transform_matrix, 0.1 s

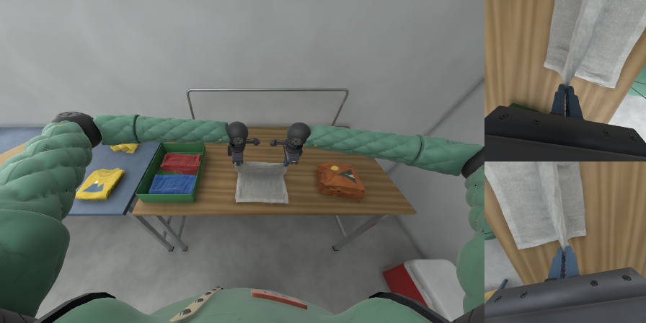R 684 -216 148, 17 1 -98, 98 1 17, 4. L 692 18 146, 17 0 -99, -99 -1 -17, 4. Base. Head 0 46. Camera 145 -2 730, 69 0 -73, 0 -100 0
right matrix: -0.009 0.985 0.174 0.684 1.000 0.008 0.006 -0.216 0.004 0.174 -0.985 0.148; gripper: 0.004
left matrix: 0.007 -0.986 0.169 0.692 -1.000 -0.007 0.001 0.018 0.000 -0.169 -0.986 0.146; gripper: 0.004
base: 0.000 0.000 0.000
head: 0.000 0.803

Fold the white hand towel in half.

right matrix: -0.009 0.980 0.198 0.663 1.000 0.008 0.007 -0.216 0.005 0.198 -0.980 0.126
left matrix: 0.006 -0.980 0.200 0.671 -1.000 -0.005 0.002 0.018 -0.001 -0.200 -0.980 0.124
